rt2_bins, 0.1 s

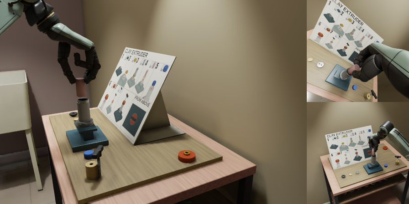R 433 370 225, 0 0 -100, 96 28 0, 21, tips 19 34 148, 31 74 150, 8 74 150, -13 50 71. Camera 544 -419 376, 14 95 -29, 99 -15 -1

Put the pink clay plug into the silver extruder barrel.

0 128 128 128 128 128 128 241 128 128 128 128 128 128 128 128 128 128 128 128
